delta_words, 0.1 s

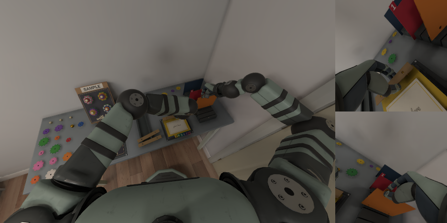R 197 505 425, -21 98 5, -9 -7 99, 0, tips 13 35 104, 14 44 105, 6 38 53, -8 35 47. L 49 629 371, 0 100 -4, 34 -3 -94, 17, tips 12 -23 105, 20 -53 105, 6 -53 105, -9 -34 52. Base. Head -6 57. Camera 684, 0 84 54, 100 0 0

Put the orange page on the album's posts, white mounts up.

R right 0 open 1t502510496i501490496m500500500r500500500 L down 3 away 1 tipnear 2 close 15t501496499i500502499m500501500r500500501
